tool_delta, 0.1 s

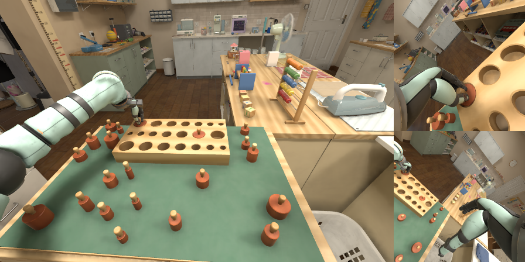R 138 -24 210, 0 100 0, 12 0 99, 81, tips 13 -10 103, 18 89 104, 3 90 105. L -239 337 532, 0 100 0, -2 0 -100, 2, tips 14 -30 104, 20 -46 106, 6 -44 105. Base. Head 7 20. Camera 410, -2 60 80, 100 4 0

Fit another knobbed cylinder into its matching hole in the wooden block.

R500500500 L500499500500500499499 B500500500 E499500
